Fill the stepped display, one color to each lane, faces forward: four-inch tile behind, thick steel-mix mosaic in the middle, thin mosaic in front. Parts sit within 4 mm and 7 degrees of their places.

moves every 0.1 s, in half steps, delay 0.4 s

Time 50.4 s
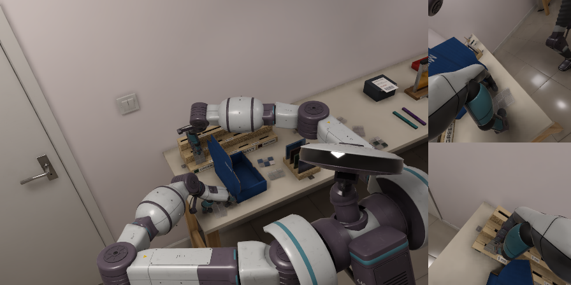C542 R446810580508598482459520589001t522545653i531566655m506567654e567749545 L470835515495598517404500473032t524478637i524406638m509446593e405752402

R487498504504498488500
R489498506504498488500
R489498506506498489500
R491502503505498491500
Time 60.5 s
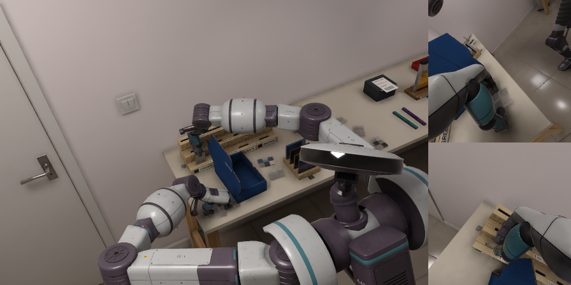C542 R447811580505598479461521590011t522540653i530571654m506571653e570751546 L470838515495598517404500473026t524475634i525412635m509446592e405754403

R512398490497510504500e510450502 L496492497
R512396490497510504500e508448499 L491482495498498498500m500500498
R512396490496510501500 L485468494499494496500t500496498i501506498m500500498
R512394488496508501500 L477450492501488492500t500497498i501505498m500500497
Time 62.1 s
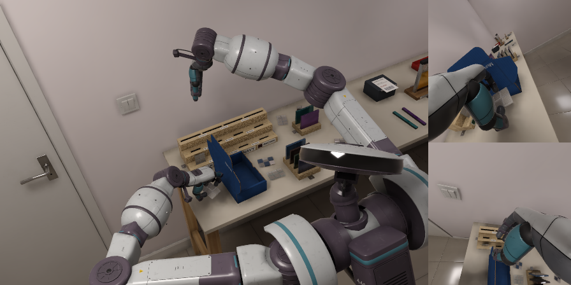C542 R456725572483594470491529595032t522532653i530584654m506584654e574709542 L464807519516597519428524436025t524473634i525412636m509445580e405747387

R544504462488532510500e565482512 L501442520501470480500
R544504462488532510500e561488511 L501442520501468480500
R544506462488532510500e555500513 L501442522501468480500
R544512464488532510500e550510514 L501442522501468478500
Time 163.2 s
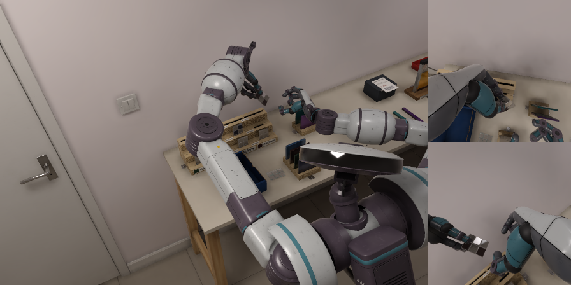C542 R547776611415534539534480592033t524521637i524595638m508554593e691774531 L520764618559580494566448446003t521456653i530433655m506432655e469714496

R574462453472500488500 L513536510506522527500
R558470464479500489500 L513538510506522527500
R538480478485500492500 L511538510506522527500
R518490491 L511538510506522527500e523494508
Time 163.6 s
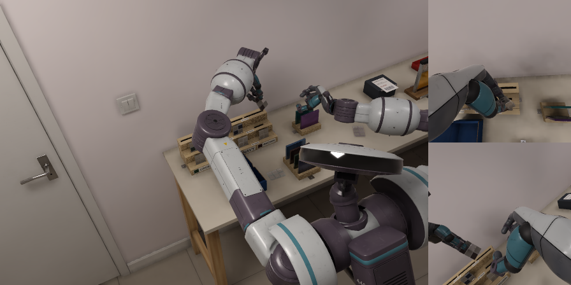C542 R565769600419549532535496594033t524521637i524595638m508554593e706759522 L521772620540591489565463433003t521456653i530433655m506432655e475714499

L508538511506522527500
L511538510506522527500
L511544508506520525500t503485495
L505552509507518523500
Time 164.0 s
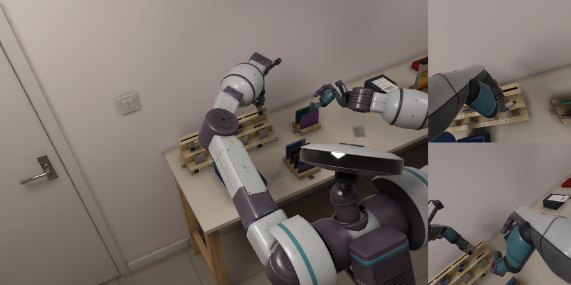C542 R576763593423558526536507593033t524521637i524595638m508554593e714751513 L523781622519597488558479421003t521456653i530433655m506432655e480715501

L502558510505516521500e519516511
L499550508504512515500e513512508
R500500500 L499530506503508509500e509508507
L500512502
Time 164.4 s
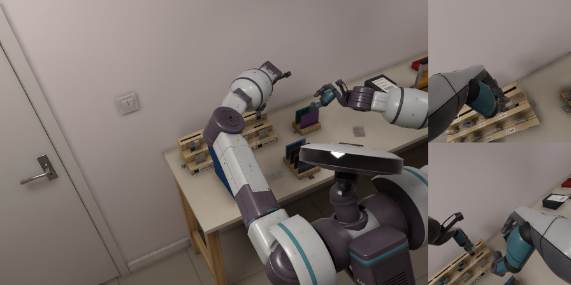C542 R576763593423558525535507593033t524521637i524595638m508554593e715751513 L523790625498600491547493412003t522456653i530433655m506432655e485715503

hold
L500498500
hold
hold
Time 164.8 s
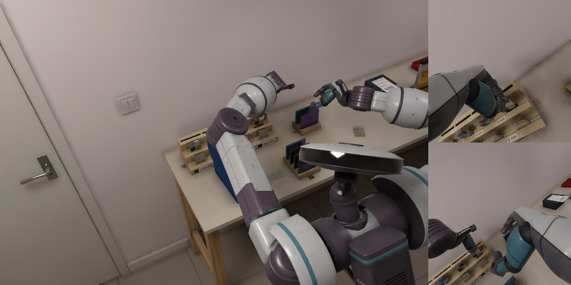C542 R576763593423558525535507593033t524521637i524595638m508554593e715751513 L523799626487599494540499408003t522456653i530433655m506432655e487718505

R500500500 L498504502502498500500
L498508502502496498500
L498510502502496498500
L498510502
L498512502
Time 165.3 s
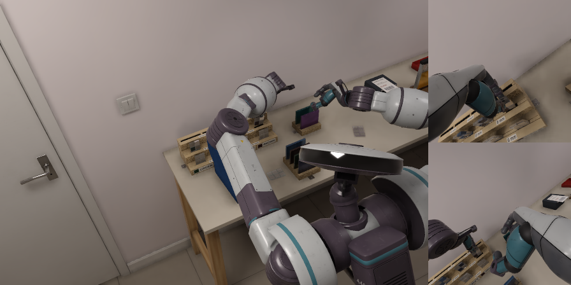C542 R576763593423558525535507593033t524521637i524595638m508554593e715751513 L523800626488599494540500408003t522456653i530433655m506432655e488718505

L497512504e496516501
L499508504e493522503
L504504503e495520503
L504502503502500498500e492512501
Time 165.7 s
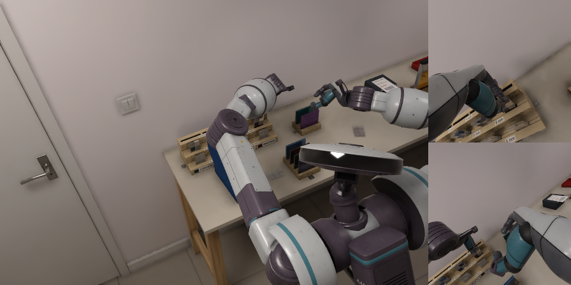C542 R576763593423558525535507593033t524521637i524595638m508554593e715751513 L522801627488599495542501409003t522456653i530433655m506432655e487719505

L498510498503500494500
L493508495504500490500
L491506495504500490500
L493508495504500490500
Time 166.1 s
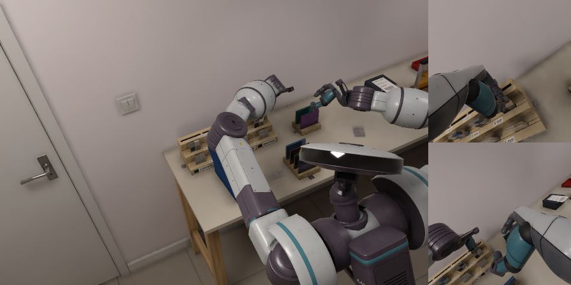C542 R576763593423558525535507593033t524521637i524595638m508554593e715751513 L523803628488599495542501409003t522456653i530433655m506432655e487723506

L492510497505500491500
L492510497503500492500
L495510495503500492500
L494510497503500494500
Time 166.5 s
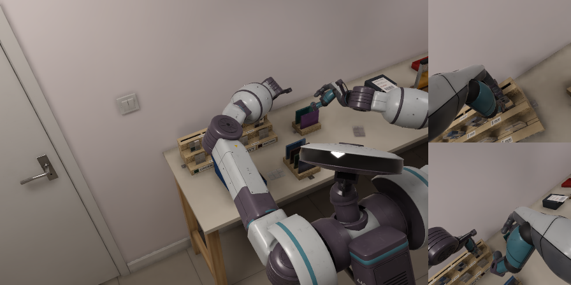C542 R576763593423558525535507593033t524521637i524595638m508554593e715751513 L522805627494600498542500409003t522456653i530433655m506432655e482725505

L496510497
L500508500
L500510500
L500512500
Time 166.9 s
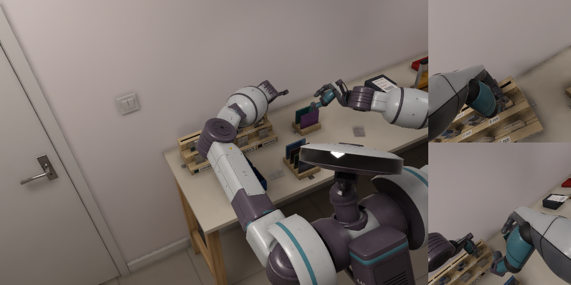C542 R576763593423558525535507593033t524521637i524595638m508554593e715751513 L521807626500600501542501409003t522456653i530433655m506432655e477726503

L500512502
Lt501485495
hold
hold
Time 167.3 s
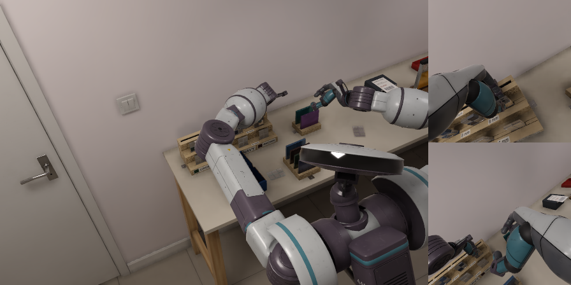C542 R576763593423558525535507593033t524521637i524595638m508554593e715751513 L521808626501600502543501409003t522456653i530433655m506433654e476727502

L500506500t501489497i500508497m500503498
L500502500t500497499i500502499m500501499
L500500500t500501500i500499500m500499500
L500498500
L500494500i500499500m500499500
L500488500t500501500i500499500m500498500e504488501
L500480498t500503500i500497500m500496500e501480496
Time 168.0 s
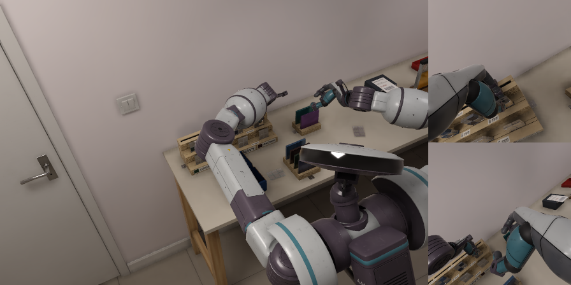C542 R576763593423558525535507593033t524521637i524595638m508554593e715751513 L521808626501600502543501410004t522457653i530433655m506433654e476727502

L503470496t500505500i500492500m500493500
L503460494t500504500
L501448496t500501500
L501456496t500498500
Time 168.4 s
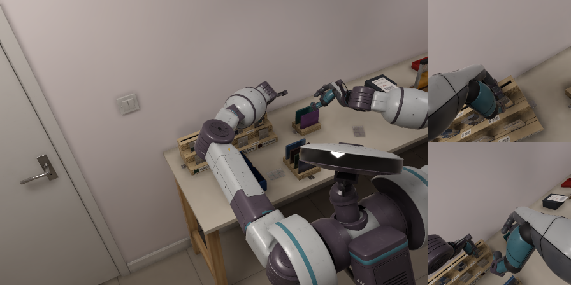C542 R576763593423558525535507593033t524521637i524595638m508554593e715751513 L521807626501600501543501409007t522459653i530431655m506431654e476726502

L501470496
L500484498t500498500
hold
hold
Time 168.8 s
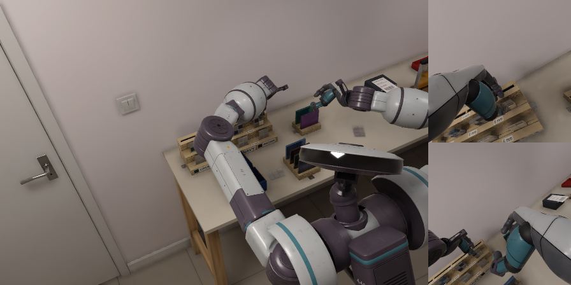C542 R576763593423558525535507593033t524521637i524595638m508554593e715751513 L521798625501600501543501410019t522463653i530424655m506424654e475721501

Le504490499
L502500500e516468498
Le529450498
L502498500e535444497
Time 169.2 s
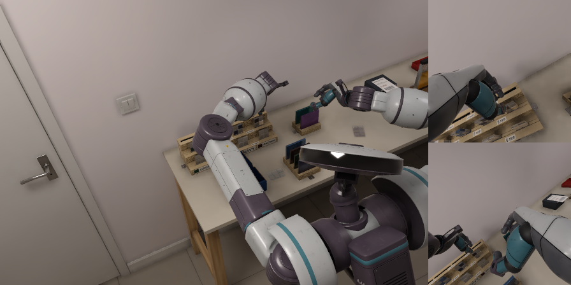C542 R576763593423558525535507593033t524521637i524595638m508554593e715751513 L521794625501600501542501409017t522461653i530423655m506424654e475719500

Le539444496
Le543446497
L500500500e547450497
L502498500e549452495
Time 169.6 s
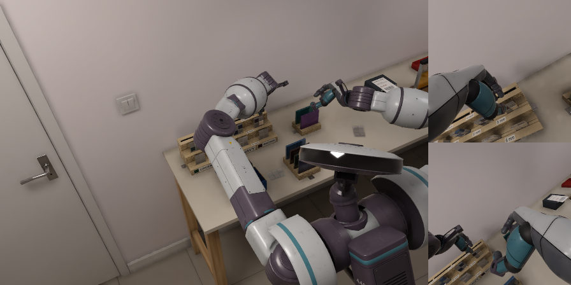C542 R576763593423558525535507593033t524521637i524595638m508554593e715751513 L521794625501600501543501409017t522461653i530423655m506424654e478713500

Le551456496
Le553462498
Le543470497
hold
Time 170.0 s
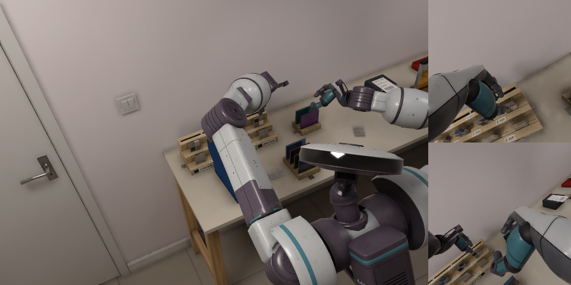C542 R576763593423558525535507593033t524521637i524595638m508554593e715751513 L521794625501600501543500410017t522461653i530423655m506424654e487702500

L498500500500500500500
hold
hold
hold
